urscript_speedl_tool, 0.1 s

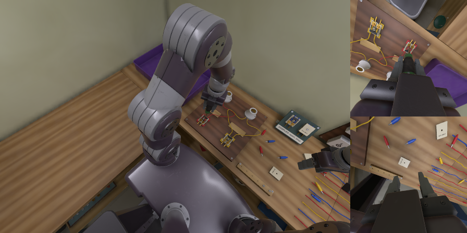R 517 576 94, 1 100 0, 99 -1 -17, 52. L 162 581 367, 0 100 0, -91 0 42, 30. Base. Camera 749, 0 88 48, 100 0 0

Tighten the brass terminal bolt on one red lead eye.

speedl(in_tool([0.000, 0.000, 0.000, 0.00, 0.00, 0.00]), a=5) # right
rq_move(115) # right
speedl(in_tool([0.000, 0.000, 0.000, 0.00, 0.00, 0.00]), a=5) # left
rq_move(199) # left
set_base([0.000, 0.000, 0.00])
